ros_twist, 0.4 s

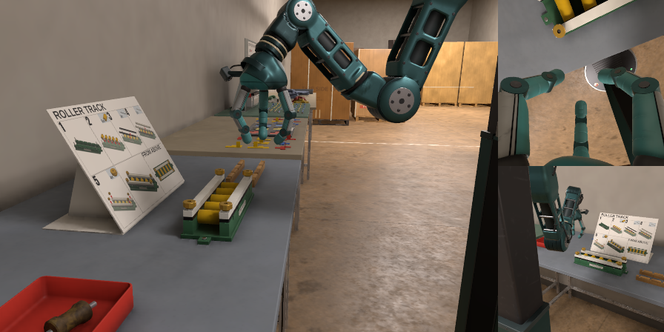R 458 80 217, 1 0 -100, -86 -51 -1, 52, tips 0 -34 153, 30 17 152, -30 17 152. Base. Camera 443 895 349, 5 -97 -23, -100 -5 0

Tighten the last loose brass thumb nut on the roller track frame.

twist: {linear: {x: -0.028, y: -0.005, z: 0.024}, angular: {x: 0.00, y: 0.00, z: 0.04}}
gripper: {position: 0.052}
thumb: {thumb_x: 0.000, thumb_y: 0.000, thumb_z: 0.000}
index: {index_x: 0.000, index_y: 0.000, index_z: 0.000}
middle: {middle_x: 0.000, middle_y: 0.000, middle_z: 0.000}
cmd_vel: {linear: {x: 0.000, y: 0.000}, angular: {z: 0.000}}
